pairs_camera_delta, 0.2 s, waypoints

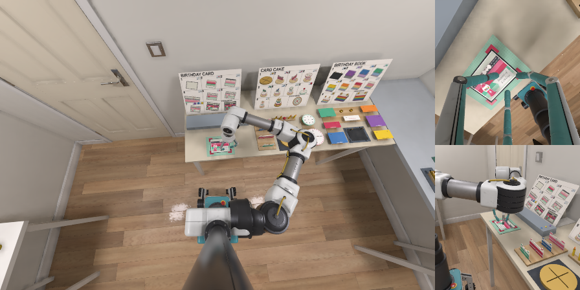R 62 6 990, 1 37 93, 29 89 -35, 46, tips 0 -30 200, 25 15 199, -25 15 199. Base. Camera 985, 0 -36 -93

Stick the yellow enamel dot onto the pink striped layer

position x=+0 y=-1 z=+0 rotation rx=+0.4 ry=-0.2 rz=-0.4 grip=+1 thumb thumb_x=+0 thumb_y=+1 thumb_z=+0 index index_x=+0 index_y=+0 index_z=+0 middle middle_x=+0 middle_y=+0 middle_z=+0 | base forward=+0 left=+0 turn_left=+0.0
